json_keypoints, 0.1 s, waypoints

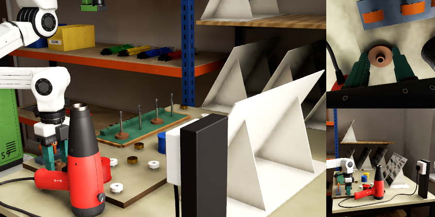R 723 -267 32, 1 0 -100, 1 100 0, 43. Base. Camera 1597 -908 484, -59 76 -28, 79 61 -3
{"arm": {"points": [722.7, -267.7, 151.8, 723.2, -298.9, 31.7, 723.6, -235.8, 31.9]}, "base": [0.0, 0.0, 0.000]}

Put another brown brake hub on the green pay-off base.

{"arm": {"points": [722.0, -255.5, 202.7, 722.3, -282.1, 82.6, 723.2, -228.4, 82.8]}, "base": [-0.1, 0.0, 0.000]}
